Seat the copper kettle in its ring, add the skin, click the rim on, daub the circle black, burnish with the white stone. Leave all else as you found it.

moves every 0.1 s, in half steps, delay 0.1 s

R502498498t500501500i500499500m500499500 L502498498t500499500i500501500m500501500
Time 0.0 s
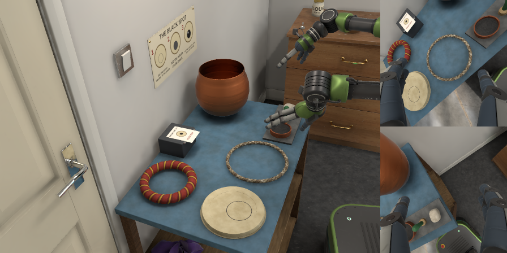C536 R601689616460587528578516561126t500425646i512574647m488574647e691625546 L571689497450578537587541528126t500575645i512426647m488426647e665625444

R494490499502498500500t500509500i500491500m500491500 L494492509500496498500t500491500i500509500m500509500
R482480499502496498500t500512500i500488500m500488500 L485480528502492498500t500488500i500512500m500512500
R466464498507494497500t500511499i500489499m500489499 L468464553503484494500t500489500i500511500m500511500
R450450497509492496500t500510499i500490499m500490499 L453450575505476493500t500489500i500511500m500511500
R438440496511490494500t500511500i500489500m500489500 L442440591508470491500t500489500i500511500m500511500
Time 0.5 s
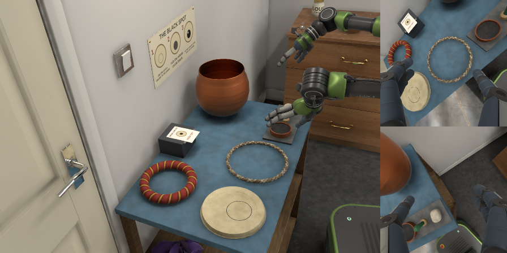C536 R599687616460587529577515562108t500437646i512562647m488562647e691625547 L569686501450579536586540532109t500564646i512438647m488438647e662625445

R431434497511488494500t500512500i500488500m500488500 L439434600508468491500t500489500i500511500m500511500
R429430497511488494500t500512500i500488500m500488500 L437430606510468492500t500489500i500511500m500511500
R432428495511488494500t500512500i500488500m500488500 L437428606510468492500t500489500i500511500m500511500
R430428495511488494500t500512500i500488500m500488500 L437428606510468492500t500489500i500511500m500511500
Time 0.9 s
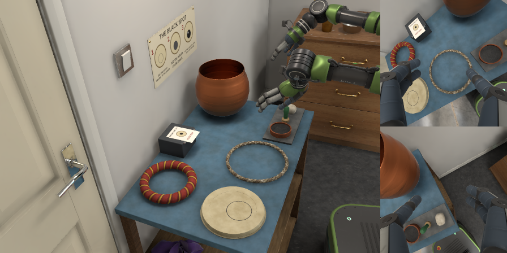C536 R588677616462587532574508567080t500451645i512548647m488548647e687625552 L560677515448580530581535547082t500550646i512451647m488451647e651623451

R430428495513488494500t500512500i500488500m500488500 L437428606510468492500t500489500i500511500m500511500
R430430495513488494500t500512500i500488500m500488500 L435428606511468494500t500489500i500512500m500512500
R430428495513490496500t500512500i500488500m500488500 L435428606511466494500t500488500i500512500m500512500
R430428495513490496500t500512500i500488500m500488500 L436428604513466496500t500488500i500512500m500512500
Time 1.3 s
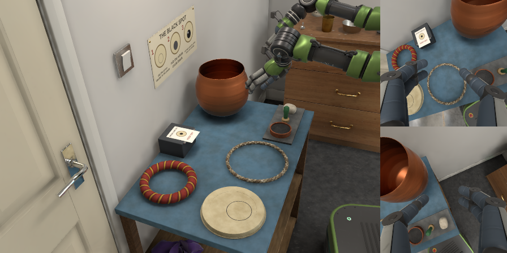C536 R577667615463586535569501572051t500465646i512534647m488534647e680625557 L549666532447581525573529562055t500537646i512464647m488464647e639619461

R430428495513490496500t500506499i500495499m500495499 L436428604513468496500t500498499i500502499m500502499
R430428495513488496500t500522492i500483495m500483495 L436428604513468496500t500485495i500512497m500512497
R430428495513488498500t500505498i500496499m500496499 L436428604513468496500t500495500i500505500m500505500
R432430495513488498500t500518493i500486496m500486496 L438430602513468496500t500497501
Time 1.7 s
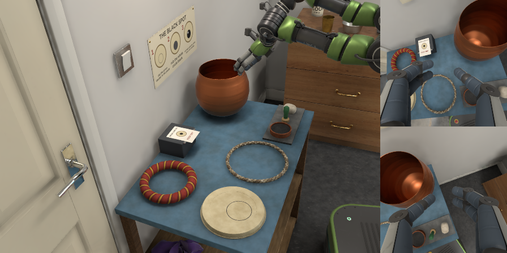C536 R566656615462584539565494575024t500480644i512521645m488521645e671623562 L539656549445581520561523576034t500526645i512474646m488474646e628612472

R434432494513490498500t500492504i500504503m500504503 L439432600513468498500t500492498i500507499m500507499
R440438495511490498500 L447438590510472500500t500474488i500521492m500521492
R450448495508492500500 L456446573508478500500t500502501i500499500m500499500
R466462496506494499500 L470462549506486501500
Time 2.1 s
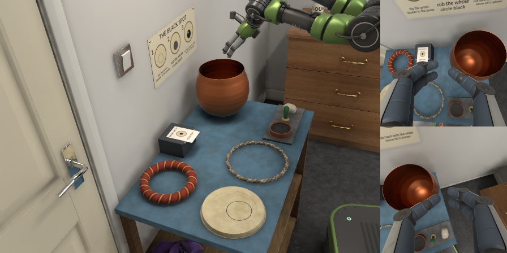C536 R555645615461582542561488579018t500483644i512518646m488518646e661620565 L529645565444581515547517587008t500511641i512486644m488486644e618600485

L485476526504492501500i500489504m500489504
Ri500501500m500501500
hold
hold
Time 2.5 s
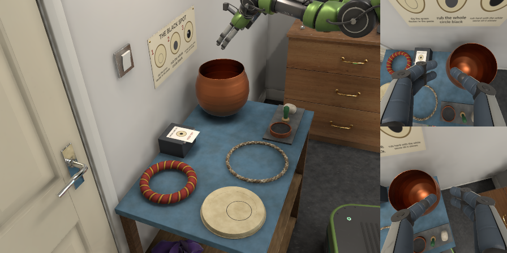C536 R550641615460581543559486580025t500478645i512520647m488520647e657619567 L525641571443581513542515590025t500521645i512480646m488480646e614594490

hold
hold
hold
hold
R503496494 L503496494
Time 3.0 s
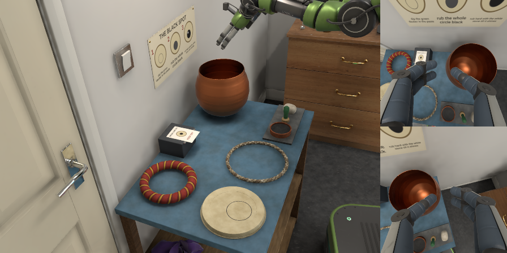C536 R550641615460581543558486580025t500478645i512521647m488521647e657619567 L525641572442581514542514590026t500522646i512479646m488479646e614594490

hold
hold
hold
L503498496
hold
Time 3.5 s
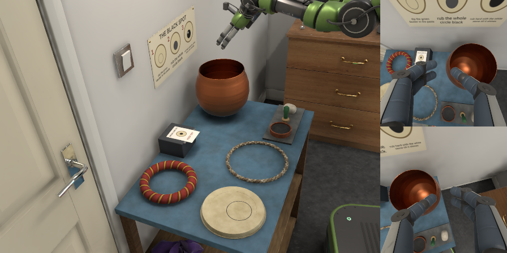C536 R551641614460581543558486580025t500478645i512521647m488521647e657619567 L525641571442581514542514590026t500522646i512479646m488479646e615594490

hold
B501501499
B505507494
B513517485
B522528475
B531537467
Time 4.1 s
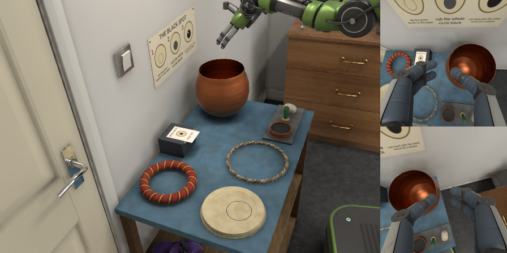C536 R551641616461581544560486579025t500478645i512521647m488521647e656619565 L525640573442580514543515589026t500522646i512479646m488479646e612594489

B537544461
B540548457
B540549455
B539547457
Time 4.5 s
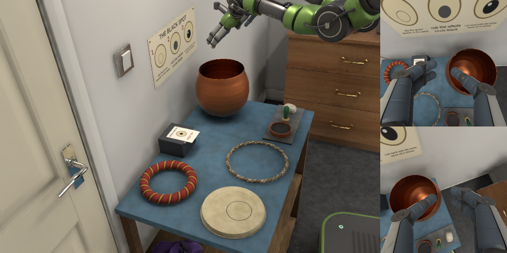C536 R546641615466581548568486572025t500478645i512521647m488521647e646619555 L515641575445581521553514584026t500522646i512479646m488479646e594594484

B535541462
B528534469
B519524477
B511514487
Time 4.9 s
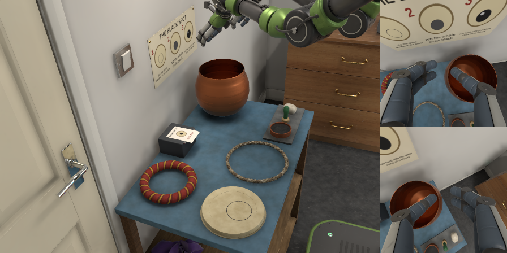C536 R542641617472581552576485564025t500478645i512521647m488521647e635619546 L507641581448581527562514577026t500522646i512479646m488479646e576594481

hold
hold
hold
hold
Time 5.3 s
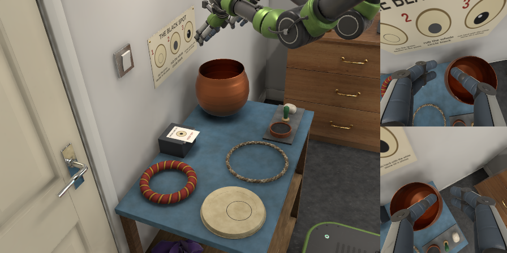C536 R542641618473581552577486562025t500478645i512521647m488521647e633619544 L506641582448581528563514576026t500522646i512479646m488479646e572595481

hold
hold
hold
hold
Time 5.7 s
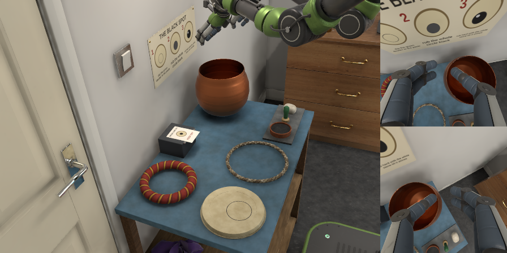C536 R543641618473581552577486562025t500478645i512521647m488521647e633619544 L507641583448581528563515576026t500522646i512479646m488479646e572594481

hold
hold
hold
hold
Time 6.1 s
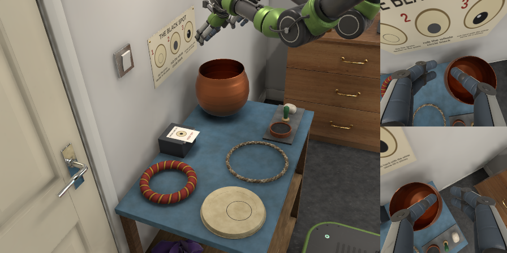C536 R543641618473581552577486562025t500478645i512521647m488521647e633619544 L507641583448581528563514576026t500522646i512479646m488479646e572594481

hold
hold
R501506496e498506502 L503506496e497504504
R503518496e498520502 L503518496e497516504
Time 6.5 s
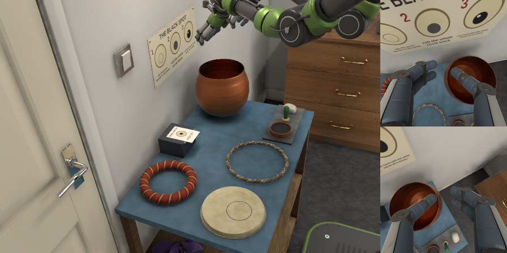C536 R543641618473581552577486562025t500478645i512521647m488521647e633619544 L506641583448581528563514576026t500522646i512479646m488479646e572594481

R503536496e498536502 L505536497e497534504
R502552498e498548502 L503552496e497546504
R500566498e500556500 L501566496e497552504
R500566498e500558500 L501566496e497554504
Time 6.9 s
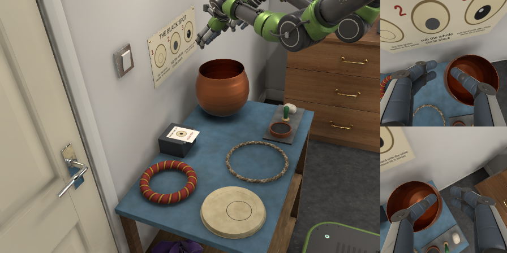C536 R543645618473581552577486562025t500478645i512521647m488521647e633623544 L507645583448581528563515576026t500522646i512479646m488479646e572598481

R501562496e498558502 L501562496e497554504
R503556496e498556502 L500554498e497554504
R503556496e498558502 L503556496e497554504
R503554496e497556504 L503554496e497554504
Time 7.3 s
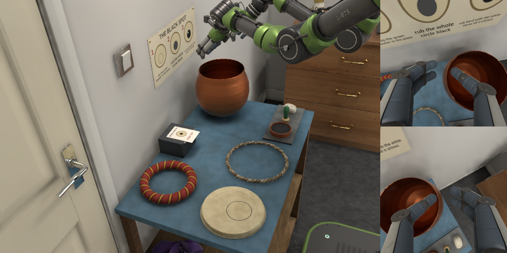C536 R543656618473581552577486562025t500478645i512521647m488521647e634632544 L507656583448581528563515576026t500522646i512479646m488479646e572608481

R500554498e497556504 L501554496e497552504
R500554498e495556503 L500552498e497552504
R500556498e497556504 L500554498e497552504
R501552496e497556504 L501552496e497554504
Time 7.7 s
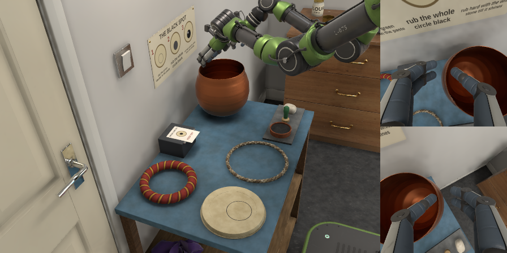C536 R543665618473581552577486562025t500478645i512521647m488521647e633641544 L507665583448581528563515576026t500522646i512479646m488479646e572616481

R501542496e495554505 L501542496e498554502
Re495538505 L503526496e498538502
hold
hold
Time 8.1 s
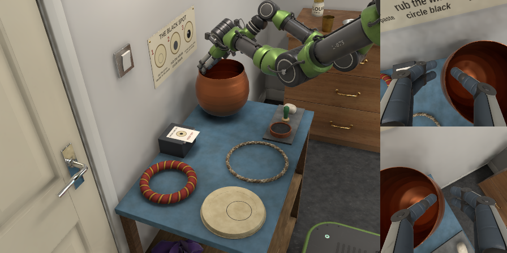C536 R543672618473581552577486562025t500478645i512521647m488521647e633650544 L507672583448581528563514576026t500522646i512479646m488479646e572625481

hold
hold
R493514503500492500500t500502499i500498499m500498499 L503512493500492500500t500498500i500501500m500501500
R484528507500486500500t500507498i500494498m500494498 L506528491500484500500t500492497i500506498m500506498
